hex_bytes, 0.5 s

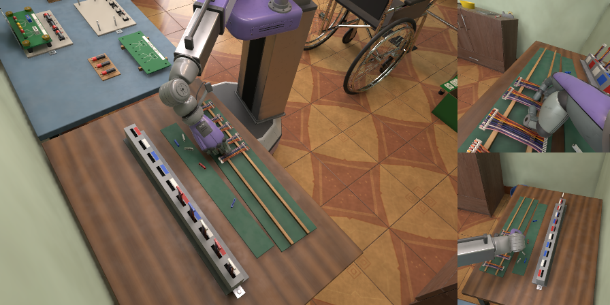R 38 782 588, 35 91 23, 55 0 -84, 0, tips 18 33 104, 18 61 104, 7 35 81, -8 30 74, -17 32 66. Base. Camera 1593, 6 81 58, 100 -7 0

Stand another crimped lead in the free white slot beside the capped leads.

87282565C8156927E5FFF8008008008037F27F3800800800800800800800800800800800800
